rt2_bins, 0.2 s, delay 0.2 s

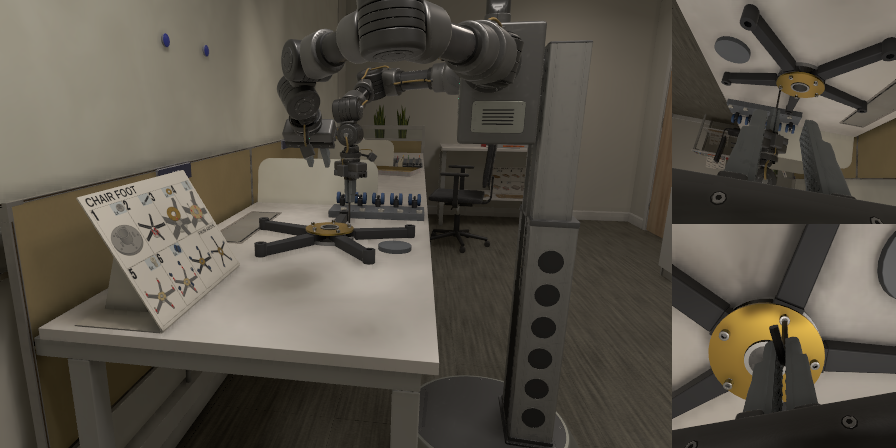R 462 -162 138, 0 0 -100, -82 57 0, 5. L 450 267 306, 0 -71 -71, 100 0 0, 30. Base. Camera 142 1365 429, 23 -94 -24, -97 -24 0

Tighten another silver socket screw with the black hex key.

0 129 128 129 128 128 218 255 128 128 128 128 128 128 186 128 128 128
